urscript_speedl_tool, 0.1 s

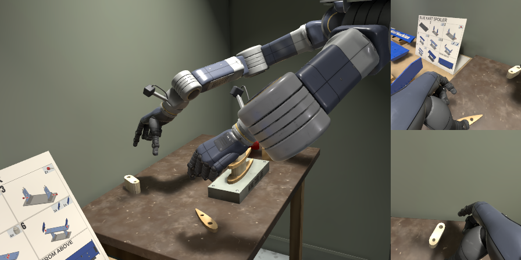R -177 372 1037, -29 93 -25, -63 1 78, 71, tips 15 -12 123, 15 105 124, 7 44 74, -9 40 66, -21 39 59. L 4 362 803, -22 86 45, 90 0 44, 37, tips 15 -11 124, 15 -82 125, 7 -43 74, -10 -40 66, -21 -39 60. Base. Camera 509, -2 30 95, 100 6 0

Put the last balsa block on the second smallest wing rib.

speedl(in_tool([0.064, 0.086, 0.215, -0.03, -0.04, 0.14]), a=5) # right
rq_move(67) # right
set_thumb([0.000, 0.000, 0.000]) # right
set_index([0.000, 0.000, 0.000]) # right
set_middle([0.000, 0.000, 0.000]) # right
set_ring([0.000, 0.000, 0.000]) # right
set_little([0.000, 0.000, 0.000]) # right
speedl(in_tool([0.000, 0.000, 0.000, 0.00, 0.00, 0.00]), a=5) # left
rq_move(156) # left
set_thumb([0.000, 0.000, 0.000]) # left
set_index([0.000, 0.000, 0.000]) # left
set_middle([0.000, 0.000, 0.000]) # left
set_ring([0.000, 0.000, 0.000]) # left
set_little([0.000, 0.000, 0.000]) # left
set_base([0.000, 0.000, 0.00])
